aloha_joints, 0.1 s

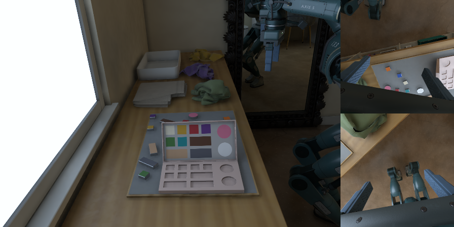R joints 138 5 -106 70 -42 98 -118, 416 16 312, 0 0 -100, 0 -100 0, 110. L joints 14 132 6 106 136 -97 17, 306 389 292, 0 0 -100, 0 100 0, 110. Torso joints 245. Base. Camera 116 1405 605, 48 -76 -45, -86 -50 -8
[0.245, 2.297, 0.113, 1.855, 2.367, -1.700, 0.288, 1.00, 2.401, 0.088, -1.849, 1.227, -0.738, 1.703, -2.067, 1.00, 0.245, 0.000, 0.000, 0.000]

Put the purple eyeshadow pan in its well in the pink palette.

[0.244, 2.297, 0.113, 1.855, 2.367, -1.700, 0.288, 1.00, 2.400, 0.088, -1.850, 1.226, -0.738, 1.703, -2.067, 1.00, 0.245, 0.021, 0.030, -0.025]
